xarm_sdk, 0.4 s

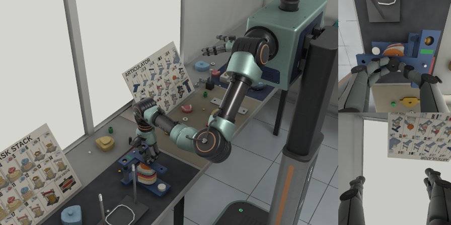R 474 -245 1135, 97 4 -25, -7 99 -12, 126, tips 0 -75 146, 12 74 147, -12 74 147. L 363 424 948, 0 0 -100, 100 -6 0, 17, tips 0 16 144, 12 -19 146, -12 -17 146. Base. Camera -378 1319 2019, 47 -66 -59, -82 -58 0
right.set_servo_cartesian([473.6, -244.9, 1134.7, -153.8, 74.1, -150.7])
right.set_gripper_position(850)
right.move_thumb(0.0, -74.9, 145.6)
right.move_index(11.5, 73.6, 146.7)
right.move_middle(-11.5, 73.6, 146.7)
left.set_servo_cartesian([363.3, 424.0, 948.2, -179.8, -0.1, 86.3])
left.set_gripper_position(115)
left.move_thumb(0.0, 16.0, 144.2)
left.move_index(11.5, -18.8, 145.8)
left.move_middle(-11.5, -17.4, 145.5)
base.move(0.0, 0.0, 0.0)

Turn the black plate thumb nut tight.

right.set_servo_cartesian([473.7, -244.1, 1134.8, -153.8, 74.1, -150.7])
left.set_servo_cartesian([363.4, 423.7, 948.9, -179.9, 0.0, 86.3])
left.set_gripper_position(151)
left.move_thumb(0.0, 19.4, 144.7)
left.move_index(11.5, -21.9, 146.0)
left.move_middle(-11.5, -20.4, 145.8)
